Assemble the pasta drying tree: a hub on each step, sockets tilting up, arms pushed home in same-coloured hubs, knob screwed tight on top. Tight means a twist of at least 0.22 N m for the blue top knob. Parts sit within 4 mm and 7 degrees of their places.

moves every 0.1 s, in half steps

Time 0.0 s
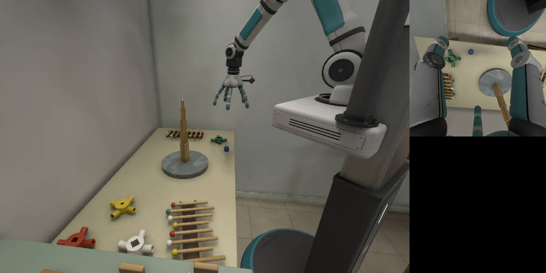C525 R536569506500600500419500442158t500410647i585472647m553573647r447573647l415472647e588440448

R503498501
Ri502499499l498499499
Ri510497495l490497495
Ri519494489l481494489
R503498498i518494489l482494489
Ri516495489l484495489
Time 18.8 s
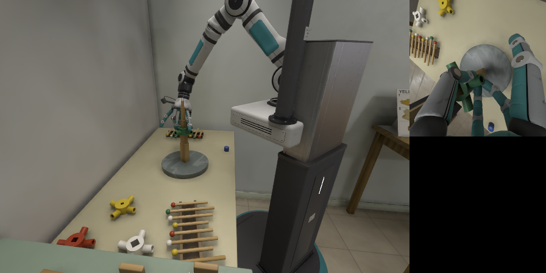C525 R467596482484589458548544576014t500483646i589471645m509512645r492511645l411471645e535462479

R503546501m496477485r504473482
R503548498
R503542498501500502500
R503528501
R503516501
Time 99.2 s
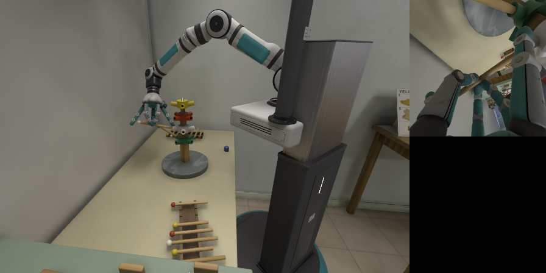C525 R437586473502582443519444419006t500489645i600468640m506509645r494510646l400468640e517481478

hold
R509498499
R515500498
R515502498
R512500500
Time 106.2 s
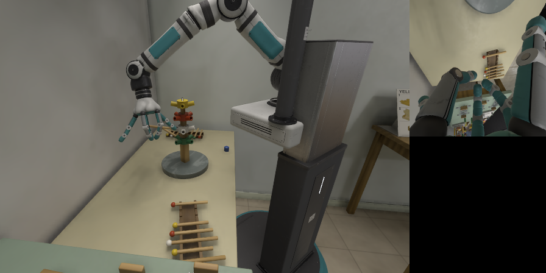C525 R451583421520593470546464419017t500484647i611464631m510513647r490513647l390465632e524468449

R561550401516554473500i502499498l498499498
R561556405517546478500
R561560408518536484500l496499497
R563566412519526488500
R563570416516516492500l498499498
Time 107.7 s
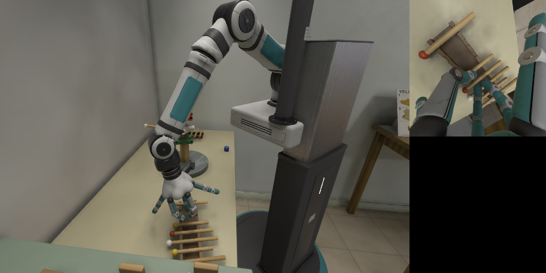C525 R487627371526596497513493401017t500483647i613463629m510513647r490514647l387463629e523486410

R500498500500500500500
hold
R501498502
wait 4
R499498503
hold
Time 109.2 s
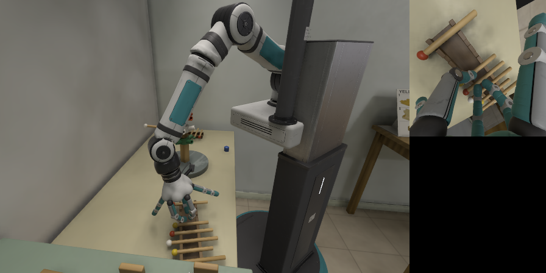C525 R487630372526596497513493401017t500483647i613463629m510513647r490514647l387463629e521489409

R501544502
R501538502
R501526502
R501516502t500502500m499499500r501498500
Rt500505500m497496500r503496500
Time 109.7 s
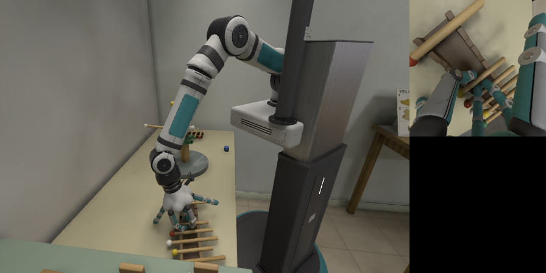C525 R487640372527596497513493401016t500484647i613463629m510513647r491513646l387463629e519495407

R501502502t500506500
Rt500506500m497496500r502496500
Rt500502499m499498499r500498499
Rt500514491i498501501m492489492r507489492l501501501
Rt500525481i496502504m486480483r513481484l504502504
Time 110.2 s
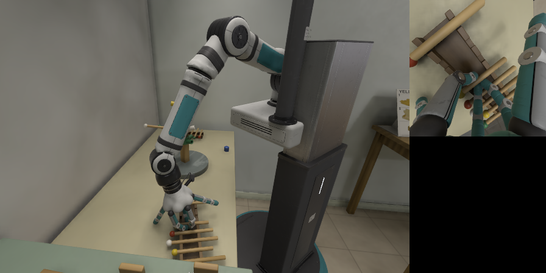C525 R487640372527596497513493401009t500488647i612463630m508511647r493511647l388463630e519496407

Rt500532473i494502505m482475477r517476478l506502506
Ri494502505
R501496502t500530475i494502505r516476479l507502506
R501490502t500529476i494502505m484475478
R501480502i494502504l506502505
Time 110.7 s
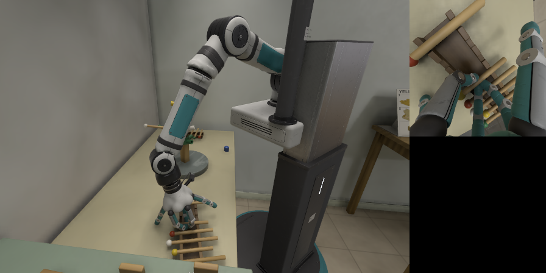C525 R486639372526596497513493401006t500490645i604466636m506510646r494510646l393465635e519495407

R502464503i494502504l507502505
R499450506i495502503
R488444519499500503500i494502504
R477444535499500506500i494502504l504501502
R463438551497502507500i495502503r515475479l504501502
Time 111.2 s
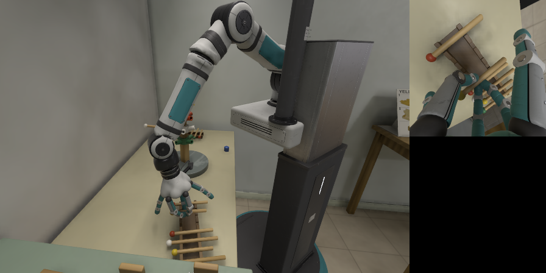C525 R484627375524597496513493401006t500490645i596469642m506510646r494510646l401468640e522485412

R453430565497502507500i497501501l504502503
R446422576496500509500l505502503
R444420580496502509500i498500501
R443418583498502508500i497501501l501500500
R443418583499502510500l501500500
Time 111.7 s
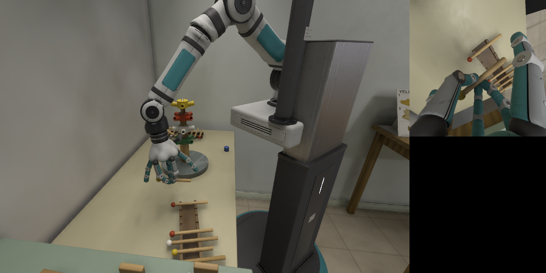C525 R469607395517598492512490401006t500490645i592470644m506510646r494510646l407470644e525472427

R445420582499502510500l501500500
R445420582501502509500l503501501
R446420583504500510500
R447420585508500509500m485474478l503501501
R451422587512502509500
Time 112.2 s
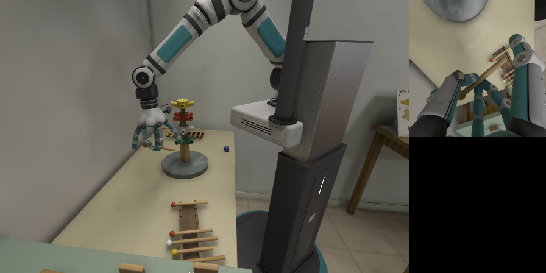C525 R454586417508600494511493401006t500490645i589471645m506510646r494510646l410471645e530463440

R453424588516502507500
R457426590522502505500
R460430595529504505500
R464432598535504504500
R468434600537504503500
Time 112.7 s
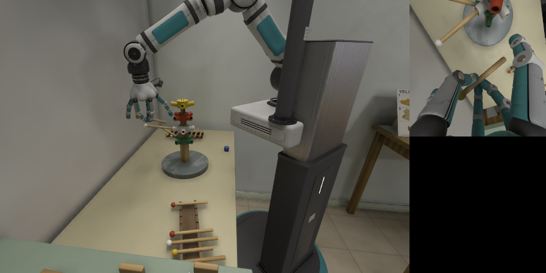C525 R442567443503599516508515402006t500490646i589471645m507510646r494510646l411471645e532461446

R473444597534506505500
R482456592529506505500
R489468577524504504500
R497478563518504503500
R510490543514504503500
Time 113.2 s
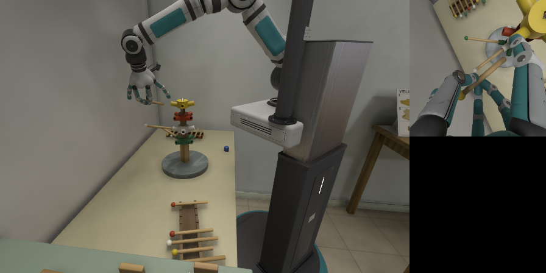C525 R437556465501593537504537407006t500490646i589471645m507510646r494510646l411471645e531461449

R523496526
R526500512
R524500504
R514500500
hold
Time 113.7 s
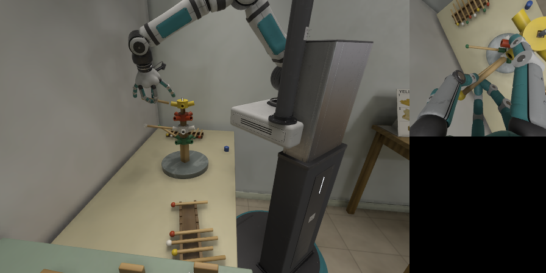C525 R441556470501591541502541409006t500490646i589471645m507510646r494510646l411471645e535458450

hold
hold
hold
R504498500
hold
R503498498t500529477m485474477r514475479
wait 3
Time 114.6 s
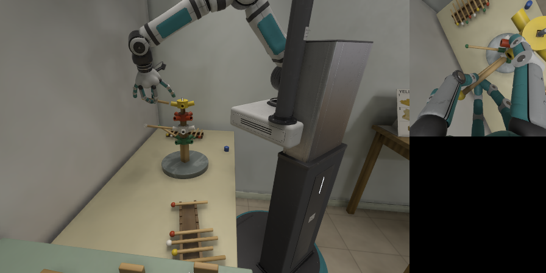C525 R441556470501591541502541409006t500490646i589471645m506510646r494510646l411471645e535458450

R506500501500504496500
R506500501502506492500
R506500501501504494500
R507500500501502497500
R511498503
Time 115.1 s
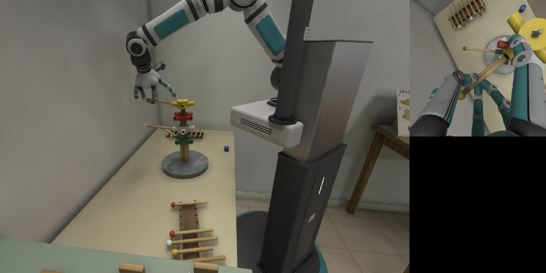C525 R442557470506591542501542409006t500490646i589471645m506510646r494510646l411471645e533459450

R511500503
R510500501
R512500500
R514500500
R516500499
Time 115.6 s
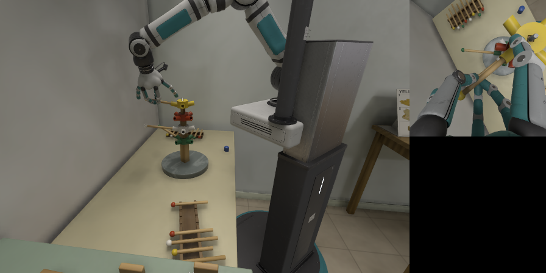C525 R445557471506591542501542409006t500490646i589471645m506510646r494510646l411471645e534458450

R513500499
R511500498
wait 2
R503498501
hold
R506498501m486473477r513474479
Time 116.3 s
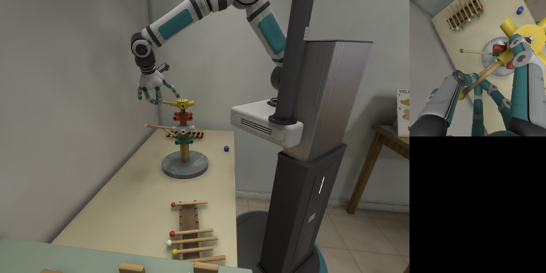C525 R447558471506591542501542409006t500490646i589471645m506510646r494510646l411471645e536457450

R512500500
R519500500
R524502501
R523502502
R515500502
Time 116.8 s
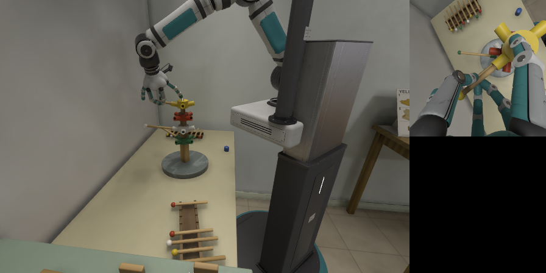C525 R450558471505591542501542409006t500489646i589471645m506509646r494509646l411471645e538456450

R510500501
R506500499
R502498499
R499498498
R496498498
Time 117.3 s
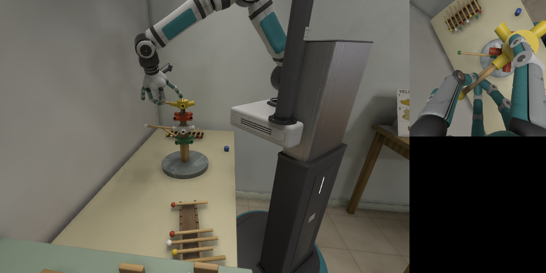C525 R450558471506591542501542409006t500489646i589471645m506509646r494509646l411471645e538456450

R496496498
hold
hold
hold
R500498500t500516490m492486490r507486491
R500498500499502503500t500501500m500499500r500499500
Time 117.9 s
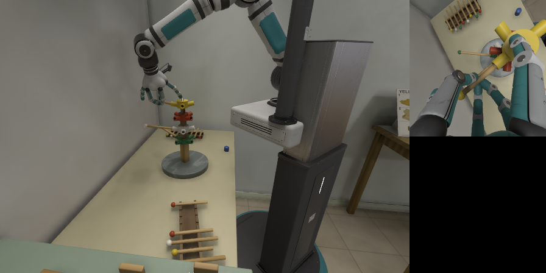C525 R449558471506591542501542409007t500488646i589471645m507509646r494509646l411471645e537456450

Rt500499500m500501500r500501500
R502496499500500500500m500501500r499501500
Rt500500499m500500499
R502498499t500500499i502499499m500500499r499500499l498499499
Rt500498499m501502499r498502499
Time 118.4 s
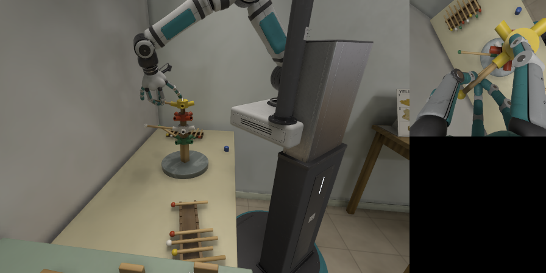C525 R449558470506591541500541409012t500485647i590471645m508511646r493511646l411471645e537456450

hold
Rm501501500r498502500
Ri507498496l492498496
Rt500499500i514495492m501501501r499500501l488496493
R498492497i516495490r499500501l487496492
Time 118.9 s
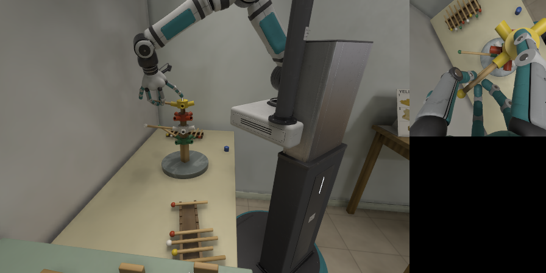C525 R449558470506591541500541409016t500484646i596469641m509513646r491513646l404469641e537456450

R493484493i514495490l487496491
R485472488i509497492l490497493
R478464483500498500500t500498500i506498495m501502500r499502500l492498494
R479468478498496497500i504499497l495498495
R486480471496492493500m501502500r499502500l497499497
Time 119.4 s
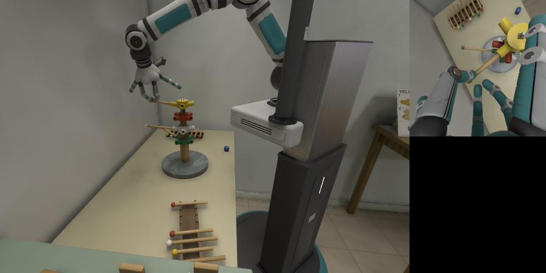C525 R444551466507591541503541409020t500482646i613463629m510514646r490515646l389464631e535458449

R497498457490484487500
R508514445486478481500
R517528428479470473500i501500499
R522538414471464473500m499499500r500499500
R528550405465474477500t500502499i501500499m499498499r501498499
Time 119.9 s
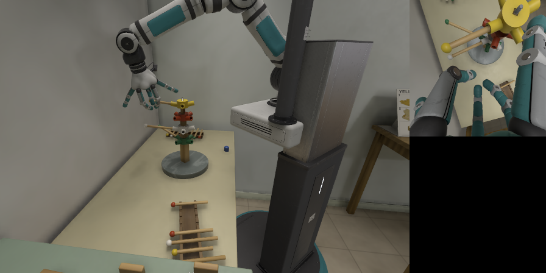C525 R447558447517595526533520407021t500481646i611464631m511515647r489515646l387463629e531461445

R533560402460490485500t500509496i499500501m495493496r505493496l504501503
R538570410457514496500t500502500i502499498m499499500r501499500l499500500
R544574419459538502500t500505498i501500499m497495498r503496498l502501502
R548578423463548502500t500496503i502499498m502502502r498503502l498499498
R550582422468548501500t500501499m499499499r501499499l500500501
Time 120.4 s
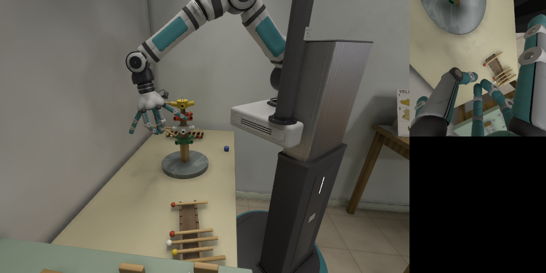C525 R456576425521597491515488402011t500487644i612464630m508511645r492511645l389464630e530462444

R550582417474536500500t500497502m502503502r498502502l499499499
R550580414481522500500l499500499
R553578411486510500500
R552576409491504501500
R551576407494498501500
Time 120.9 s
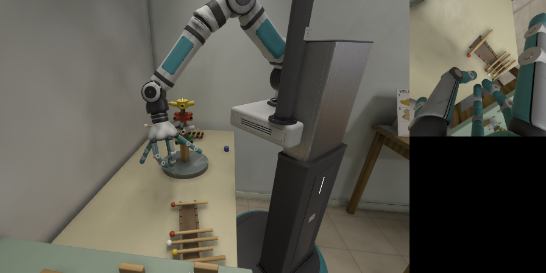C525 R470600398519594472498472404016t500484646i613463629m510513647r490513647l388464629e527466437

R551576407495492503500
R549574408495490503500
R549570408495490503500
R546566415497490502500
R542560424497490502500
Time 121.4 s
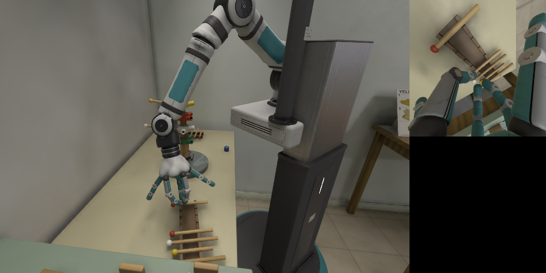C525 R482617376520594471507469405017t500484646i613463629m510513647r490513647l387464629e523476422

R532548438497492502500
R526536451497494502500
R518524468
R513514483498498501500
R506504494
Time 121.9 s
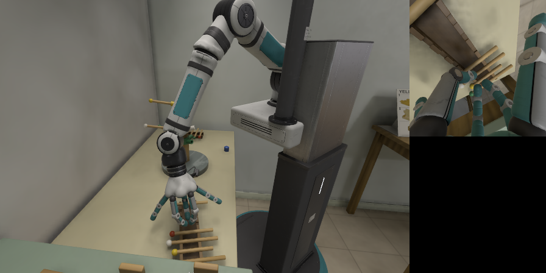C525 R488627364520593470512468406017t500484646i613463629m510513647r490513647l387464629e523483413

R502500499
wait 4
R499498503
hold
hold
hold
R501506502
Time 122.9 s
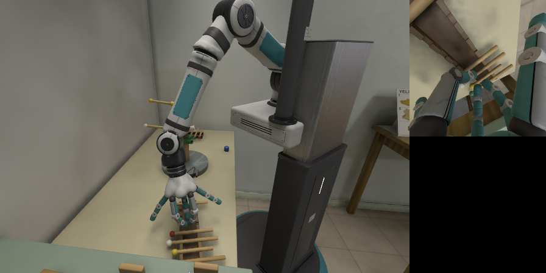C525 R488627364520593470512467406017t500484646i613463629m510513647r490513647l387464629e523483413

R501516502
R501530502
R501540502
R501544502
R501538502
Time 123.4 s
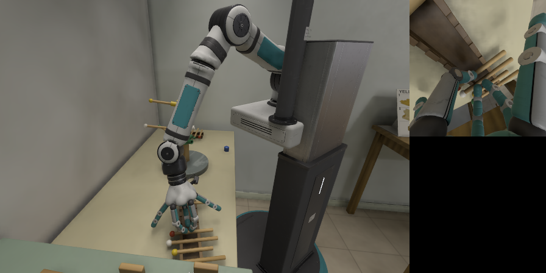C525 R488636364520593470512467406017t500484646i613463629m510513647r490513647l387464629e520489411

R501526502
R501516502t500501500m499499500r501499500
Rt500504500m497496500r503496500
hold
Rt500504501m497496500r503496500
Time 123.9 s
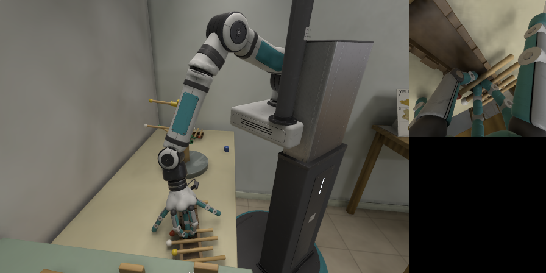C525 R488640364520593470512467406013t500486646i613463629m509512647r491512647l387464629e518493410

Rt500501500m499499499r501499499
Rt500513492i498501501m493490493r507490493l502501502
Rt500524481i496502504m486481484r514481484l504501504
Rt500531473i494502505m482476477r517476477l506502505
Rt500529476i494502505l506502505
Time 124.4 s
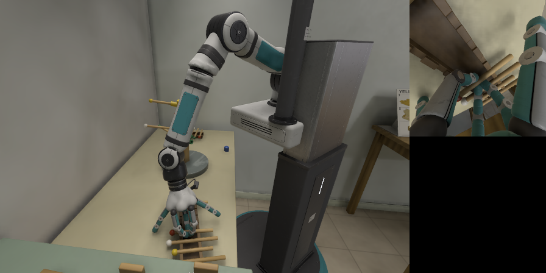C525 R488640364520593470512467406007t500490645i610464632m506510646r494510646l390465632e518493410

Rt500528478i494502505m484475478r516475478l506502505
R501490502i494502505l506502505
R501478502i494502504l506502504
R502458503501498502500t500527478i494502504l506502504
R500440507499498503500i495502503m485475479l507502504
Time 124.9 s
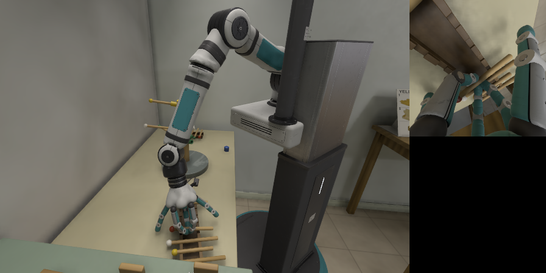C525 R488636364520593470513468406006t500490645i600468639m506510646r494510646l399468639e520489411

R494424525493494507500i494502504l507502504
R488412545489490512500i494502504l507502504
R483398560486488518500i494502503l506502503
R480392567484486519500i497501501l506502503
R480388569483484522500
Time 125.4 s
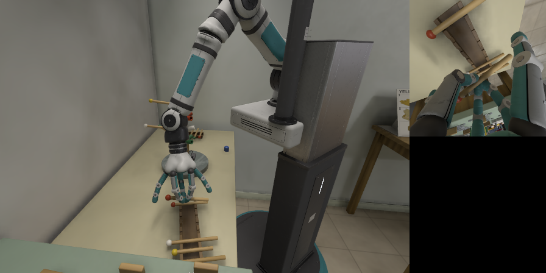C525 R484611376511592462525460412006t500490645i592470644m506510646r494510646l408470644e529469425

R480388569483484522500i497501501m485475478
R481388571486484523500
R481390571486486523500
R481390571486486523500
R479390572486486523500
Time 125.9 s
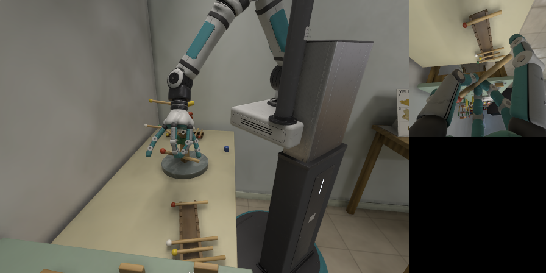C525 R478581394497586449546456423006t500490645i590471645m506510646r494510646l411471645e546452443

R477392573489488524500
R477394576490490522500
R475398581491490520500
R471402586493492516500
R469410590494496513500
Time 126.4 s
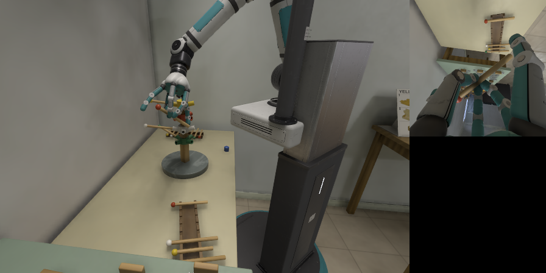C525 R471553415486580441561460432006t500490645i590471645m506510646r494510646l411471645e563445453

R468418596497498511500
R466430601m486474478r515475478
R463440603503504501500
R461458607506510494500
R460474610510514489500
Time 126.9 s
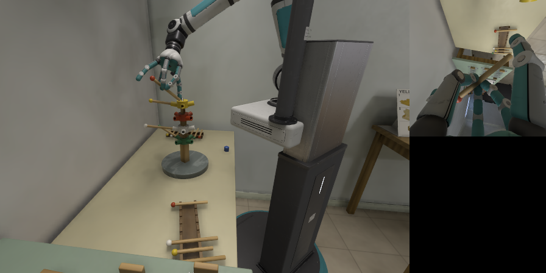C525 R460536443482579442561462430006t500490645i590471645m506510646r494510646l411471645e563445458

R456492615513520483500
R455508617514526477500
R456522619512534478500
R460532617509540480500
R468544607501544483500
